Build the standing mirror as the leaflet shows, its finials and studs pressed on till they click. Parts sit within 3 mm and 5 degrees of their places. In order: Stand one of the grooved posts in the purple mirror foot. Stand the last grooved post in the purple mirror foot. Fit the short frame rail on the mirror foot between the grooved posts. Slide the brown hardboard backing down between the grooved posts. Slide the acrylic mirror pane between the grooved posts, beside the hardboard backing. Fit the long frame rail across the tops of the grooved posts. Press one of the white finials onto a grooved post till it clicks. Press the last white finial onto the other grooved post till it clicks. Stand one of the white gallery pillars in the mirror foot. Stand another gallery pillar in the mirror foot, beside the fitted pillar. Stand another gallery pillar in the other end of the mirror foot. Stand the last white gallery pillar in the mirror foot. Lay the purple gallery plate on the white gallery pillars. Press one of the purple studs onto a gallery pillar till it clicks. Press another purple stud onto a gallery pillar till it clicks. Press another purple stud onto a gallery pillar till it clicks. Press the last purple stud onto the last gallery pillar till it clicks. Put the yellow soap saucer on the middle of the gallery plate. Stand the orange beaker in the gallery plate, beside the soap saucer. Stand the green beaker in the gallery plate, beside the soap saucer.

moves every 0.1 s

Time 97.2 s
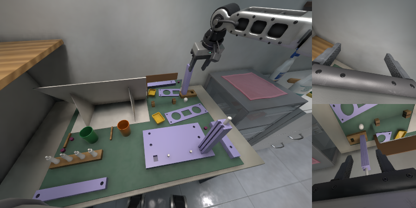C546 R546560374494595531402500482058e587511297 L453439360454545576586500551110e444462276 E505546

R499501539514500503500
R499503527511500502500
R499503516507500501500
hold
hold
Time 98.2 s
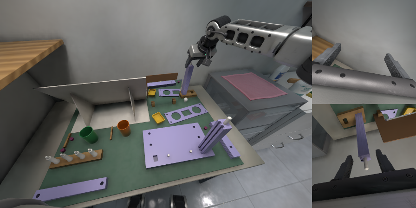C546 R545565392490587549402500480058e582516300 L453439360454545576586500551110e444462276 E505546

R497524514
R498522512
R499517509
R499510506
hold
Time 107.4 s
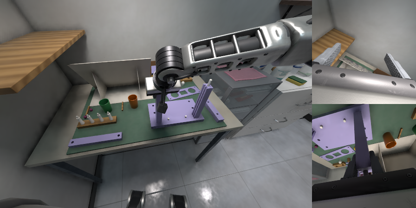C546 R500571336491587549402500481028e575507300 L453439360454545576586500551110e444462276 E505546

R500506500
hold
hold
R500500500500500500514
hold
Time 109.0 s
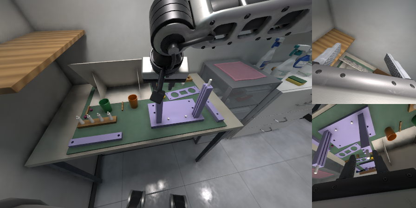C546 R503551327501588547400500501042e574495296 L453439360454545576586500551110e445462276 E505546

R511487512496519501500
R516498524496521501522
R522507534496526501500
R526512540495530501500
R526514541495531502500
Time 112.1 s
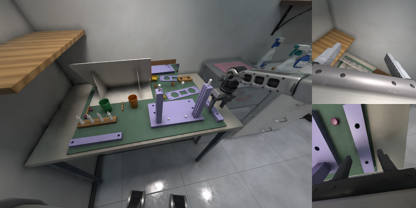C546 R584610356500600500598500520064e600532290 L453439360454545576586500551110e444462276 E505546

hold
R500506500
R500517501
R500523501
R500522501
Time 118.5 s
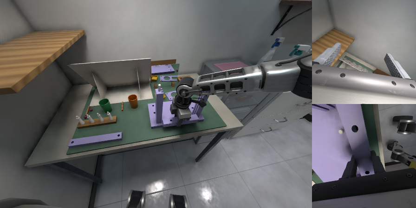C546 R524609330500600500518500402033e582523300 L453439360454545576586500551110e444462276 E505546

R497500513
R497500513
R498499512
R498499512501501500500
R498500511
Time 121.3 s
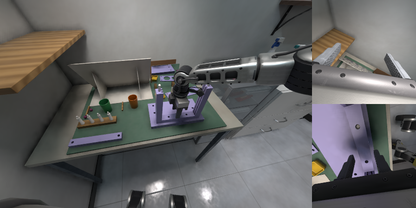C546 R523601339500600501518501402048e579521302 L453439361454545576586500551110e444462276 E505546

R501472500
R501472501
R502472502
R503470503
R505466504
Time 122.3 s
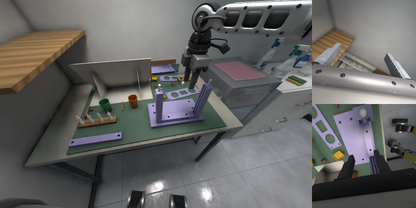C546 R532559346500600500518500402048e584503296 L453439360454545576586500551110e444462276 E505546

R524458519
R525462519
R521470516
R515479511
R509489507
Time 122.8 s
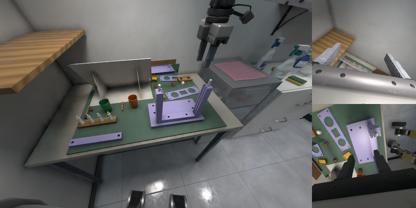C546 R543542354500600500518500402048e582498294 L453439360454545576586500551110e444462276 E505546

R504496503
hold
R500500500
hold
B500500505
B500500519
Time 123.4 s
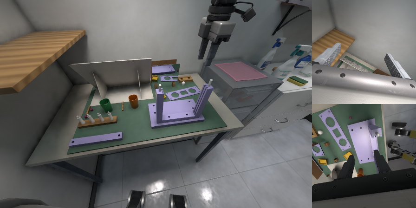C546 R544541355500600500518500402048e582498294 L453439360454545576586500551110e444462277 E505546

R499500500 L499500500 B500500537
R498500500 L497500500 B500500550
R498500500 B500500551
R499500500 B500500542
B500500524
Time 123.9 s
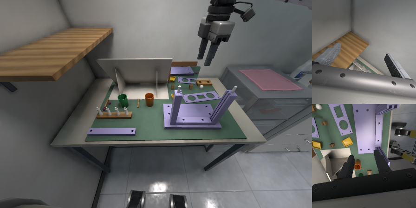C546 R543541355500600500518500402048e583498294 L453439360454545576586500551110e445462277 E505546

B504500510
R502500500 L503500500 B514500511
R502501501 B528500523
R499502503 L498503504 B542501536
B552502544
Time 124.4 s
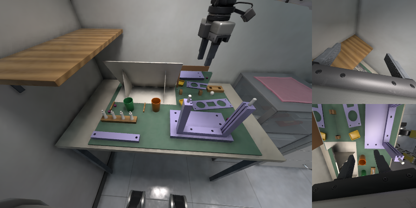C546 R543541355500600501518501402048e583498290 L453439360454545576586500551110e444462274 E505546

B557503549
B558503551
B556503549
B549502543
L500499499 B538501533
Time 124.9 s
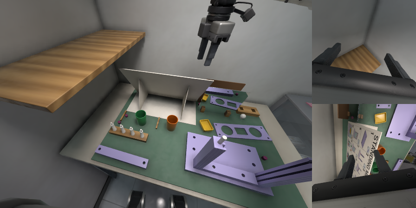C546 R543542355500600500518500402048e582498294 L453440361454546576586500551110e444462276 E505546

B524501522
B510500510
R501498497 L501498497
hold
R501500500
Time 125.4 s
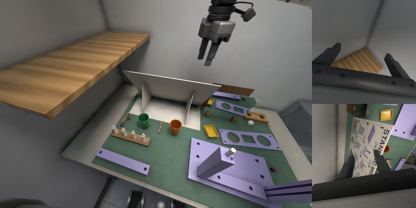C546 R544541355500600500518500402048e582498295 L453439360454545577586500551110e444462277 E505546

hold
L499501501
hold
hold
hold
R509504500500502500500
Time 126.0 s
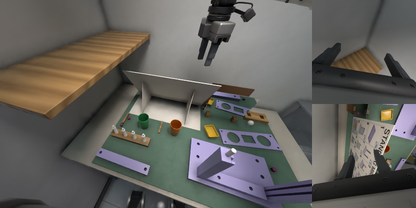C546 R544542355500600500518500402048e582498294 L453439360454545576586500551110e444462276 E505546

R519509501500504500500
R530515502500506500500
R537519502500507500500
R541521502500508500500
R543521502501509500485
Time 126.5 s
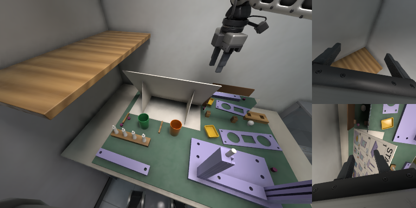C546 R560550356500600500506500400048e592502291 L453439360454545576586500551110e444462276 E505546

R544522502501509500500
R544522501500509500500
R545521502500509500500
R544522502500509500500
R544522502501509499500
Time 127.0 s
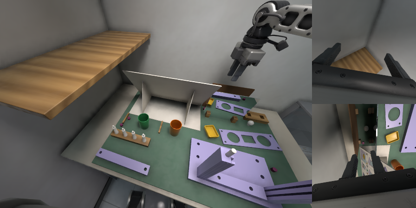C546 R585562358500600501489501401033e601509287 L453439360454545576586500551110e444462276 E505546

R544521502501509499500
R540519502500508500500
R534517502500507500500
R525513501500505500500
R517508501500503499500
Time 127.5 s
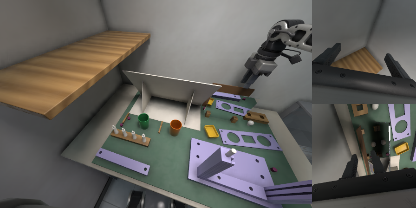C546 R605572359500600501475501403033e604515286 L453439360454545576586500551110e444462276 E505546

R508503501
hold
R500500500
hold
R500501500
R499509501501501500500
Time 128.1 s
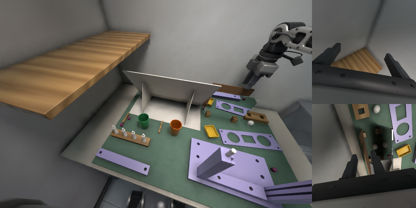C546 R607573359501600501474501403033e604516286 L453439360454545576586500551110e444462276 E505546

R499517501
R500522500
R501523500
R501519500
R500513501
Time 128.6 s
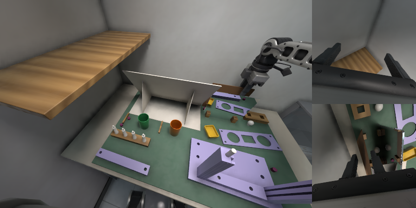C546 R607584359501600502473502404033e604520286 L453439360454545576586500551110e444462276 E505546

R499507501
hold
hold
R500500499500500500467
hold
R501499500
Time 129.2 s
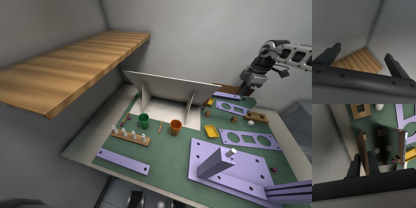C546 R607585359501600502473502404004e604521287 L453439360454545576586500551110e444462276 E505546

hold
hold
hold
R499489500
R500477500
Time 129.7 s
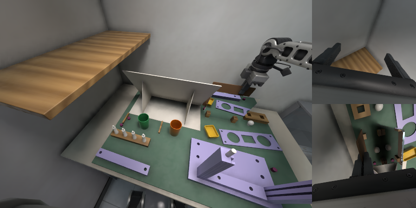C546 R607582359501600502473502404002e604521286 L453439360454545576586500551110e444462276 E505546

R500470500
R500468500500499501500
R500461500500497501500e496481500
R500454500500495500500
R499448500500494500500
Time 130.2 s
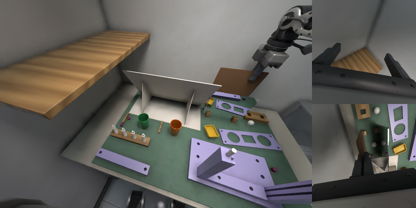C546 R607560359500600502479502402002e603511286 L453439360454545576586500551110e445462276 E505546

R499445499500494500500
R498444497500494500500
R495445495500494500500
R491447490500494500500
R488449485500494500500
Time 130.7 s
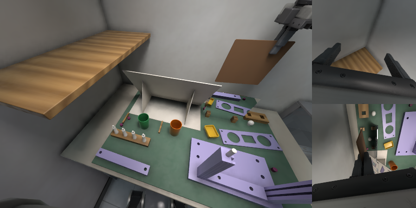C546 R605533357500600502489502401002e596499287 L453439360454545576586500551110e445462276 E505546

R483453479500494500500
R479458474500494500500
R475464469499493500500e511479476
R472468465499493500500e509475472
R468472464500494501500e506474470
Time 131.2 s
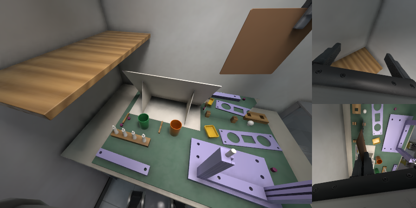C546 R591509339501600502503502400002e600487275 L453439361454545576586500552110e444462276 E505546

R465475465500494501500e502477473
R462475468499494501500e498481481
R459475472499494501500e492481486
R456474476499494500500e484479489
R455474480499494500500e480479494
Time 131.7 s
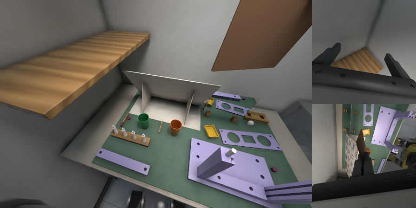C546 R569495323501600501515501401002e597475265 L453439360454545576586500551110e444462276 E505546

R453474485500494501500e475479498
R452476489500494501500e469479499
R453480492500494500500e467482501
R455485494500494500500e469486503
R460496495500495500500e477491503
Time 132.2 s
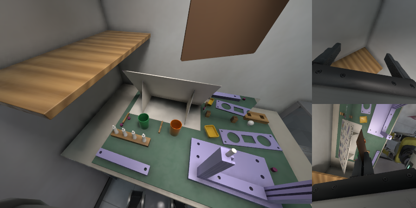C546 R544485317500600501526501403002e581465264 L453439360454546576586500551110e445462276 E505546

R465507496500496501500e486496503
R472521497500496501500e497500503
R479533497499495500500e505503503
R487544498499494500500e514509507
R493551499500494501500
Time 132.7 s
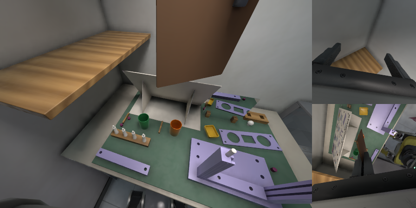C546 R532499315501600501534500406002e581465266 L453439360454545576586500551110e444462276 E505546

R497554500500494501500
R499554500500494500500
R500555500500493500500
R500555500499493500500
R500551500499494500500
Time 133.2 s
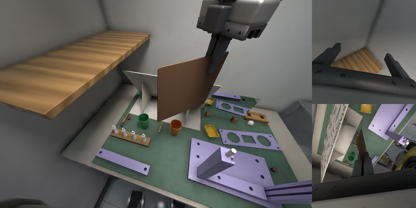C546 R531532315500600500546500411002e589474272 L453439360454545576586500551110e444462276 E505546

R500545500500495500500
R501534500500496500500
R500522500500497501500
R500511500
hold
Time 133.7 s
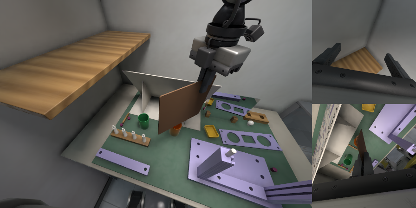C546 R531546315500600500551501414002e591479276 L453439360454545576586500551110e444462276 E505546

hold
hold
B496500500
B487500500
B478500500
B479500500
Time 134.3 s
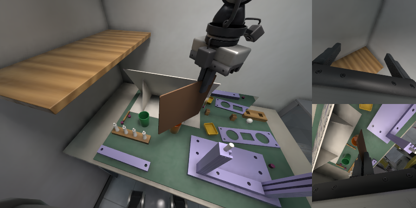C546 R531546315500600500551500414002e591479276 L453439361454546576586500551110e444462276 E505546

B489500498
B498500488
B502500470
L502501501 B502500454
R502499498 L503498498 B501500446
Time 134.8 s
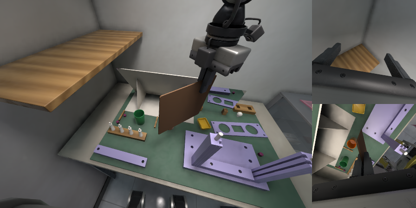C546 R531546315500600500551500414002e591479276 L453439361454546576586500551110e444462276 E505546

L502499499 B500500447
B499500457
B499500474
L498500499
R498499501 L497500500
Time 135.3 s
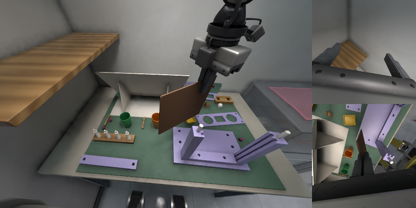C546 R532546315500600500551501414002e591479276 L453439360454545576586500552110e444462276 E505546

R498500501
hold
hold
hold
hold
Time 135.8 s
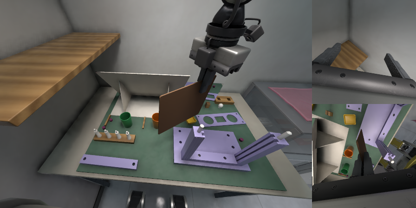C546 R531546315500600500551500414002e591479276 L453439361454545576586500551110e444462276 E505546

R500488500500494500500
R500475500500488500500
R500462500500482500500
R500453500500477500500
R502448500500474500500
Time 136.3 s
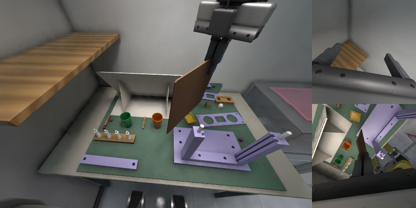C546 R531531316500600500572500430002e591477274 L453439361454545576586500551110e444462276 E505546

R505448500500474500500
R510452500500475500500
R516457500500476500500
R524465501500478500500e504497493
R530473501500480500500e507496488
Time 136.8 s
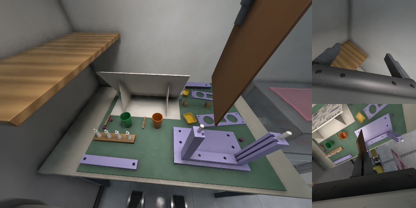C546 R541504316500600500596500474002e591475272 L453439361454545576586500551110e444462276 E505546

R538481501500478500500e512499485
R545488501500476500500e517501483
R550496501500475500500e521506484
R553501501500474500500e522509484
R552505499500473500500e523513486
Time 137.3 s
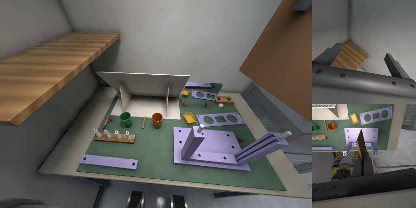C546 R564500317499600500599501515002e601477263 L453439361454545576586500551110e444462276 E505546

R548507496500474499500e522514486
R536508490500479499500e519512484
R521508484500483500500e516510482
R501508478500483500500e513508484
R483508474500481500500e509505488
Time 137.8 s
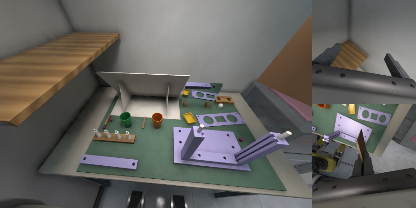C546 R578505309499600501583500555002e611483254 L453439361454545576586500551110e444462276 E505546

R468507471500478500500
R458506471499475500500
R454507471499473500500
R454509472500473500500
R455513473500473500500
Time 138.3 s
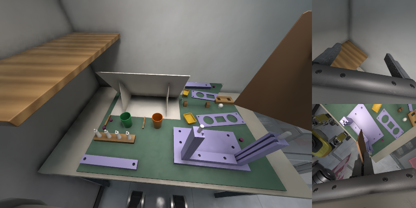C546 R558509294500600501552499585002e611482253 L453439361454546576586500551110e444462276 E505546

R457518474499473500500
R464523479499476501500
R474526485499480501500
R485524491499484501500
R493519496500489500500
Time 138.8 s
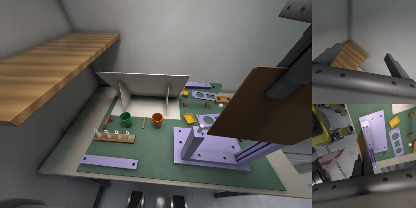C546 R542523283500600500510500599002e608482258 L453439361454545576586500551110e444462276 E505546

R498511499500495500500
hold
hold
hold
R500499500499500499500
R501499501
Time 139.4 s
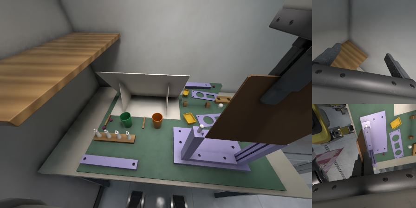C546 R542524283500600499508501600002e608483260 L453439361454545576586500551110e444462276 E505546

R501500504
R501500507
R501500508e497498501
R501500507
hold
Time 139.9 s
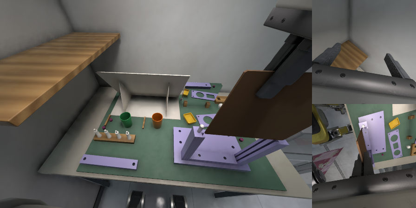C546 R542524287500600499508501600002e608482260 L453439361454545576586500551110e444462276 E505546

R500500501
R500504500
R500508500
R500511500
R500513500
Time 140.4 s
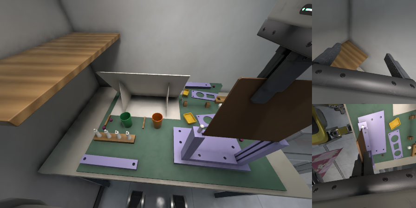C546 R542528287500600499508501600002e608484261 L453439361454545576586500551110e444462276 E505546

R500520500
R500527500
R500530500
R500530500e502506504
R500530499
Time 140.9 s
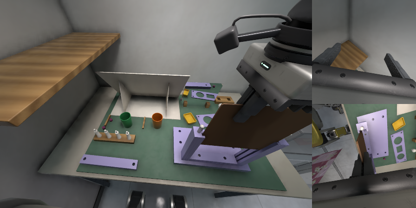C546 R542544287500600499508501600002e610488264 L453439361454545576586500551110e444462276 E505546

R500530499
R500530500
R500530500
R500530500
R500530500e498507509
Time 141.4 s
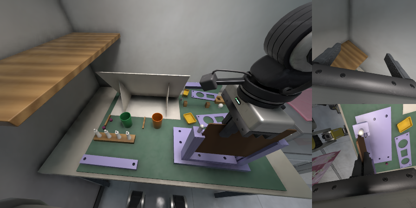C546 R542561287500600499508501600002e611494268 L453439361454545576586500551110e444462276 E505546

R500529500
R500528499
R500522499
R500514499
R500506500
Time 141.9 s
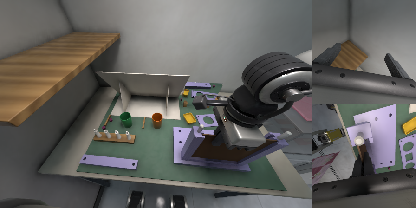C546 R542573287500600500508500600002e610498272 L453439361454545576586500551110e444462276 E505546

hold
hold
R500500499499500499500
hold
hold
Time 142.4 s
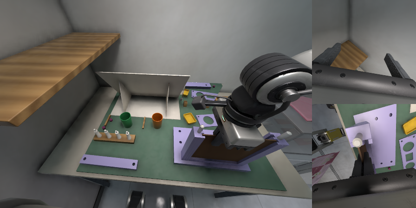C546 R542573287501600499508501600002e609498273 L453439361454545576586500551110e444462276 E505546

R500500499499500500514
hold
hold
R500499501500500500500
R500498501
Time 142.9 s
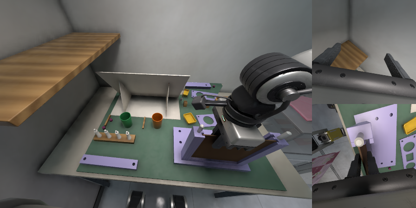C546 R542573287501600499508501600016e609498273 L453439361454545576586500551110e444462276 E505546

R500490500
R500480500
R500474500
R501472501e501488489
R502475508
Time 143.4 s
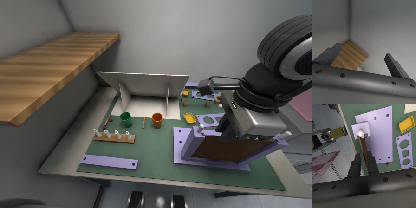C546 R542561287501600499508501600016e610494269 L453439361454545576586500551110e444462276 E505546

R504480516
R507489530
R510498542
R512505548500499500500e495506512
R513508549501499500516e493505513
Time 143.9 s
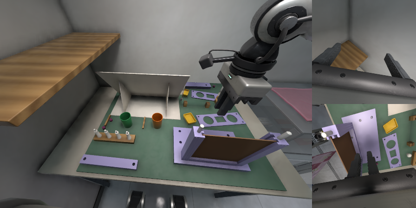C546 R547558307500600498507502600021e609495271 L453439361454545576586500551110e444462276 E505546

R512509550
R512510551
R513511551
R513510551
R512510551501499500500e482507521
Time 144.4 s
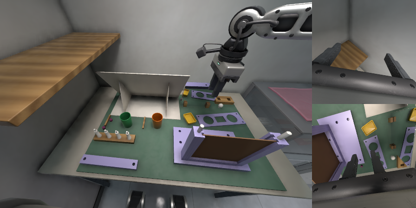C546 R553563335500600499507501600032e602500282 L453439361454545576586500551110e444462276 E505546

R512510551
R512510551
R512510550
R511509547
R509508541
